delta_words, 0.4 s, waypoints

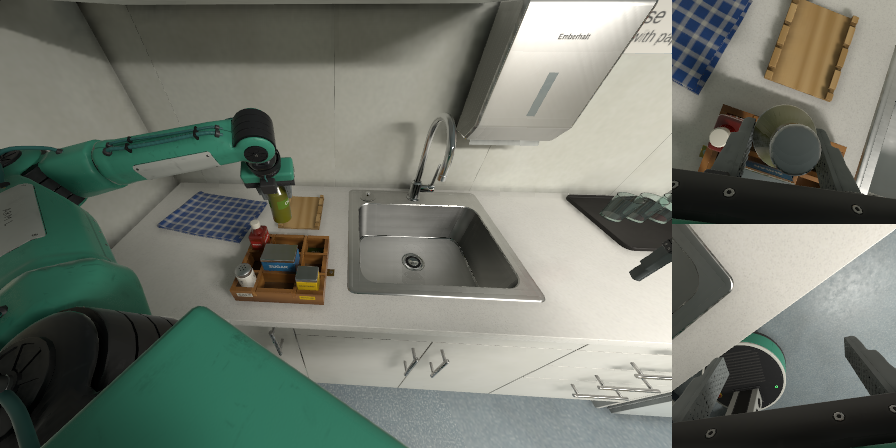R 610 345 213, 0 100 0, 87 0 -49, 110. L -157 344 494, -5 90 43, 99 0 12, 53. Base. Camera 561, 0 68 74, 100 0 0

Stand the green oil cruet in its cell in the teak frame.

R up 1 tipaway 0 L right 80 down 21 near 36 cw 9 tipright 1 close 10 B500500500
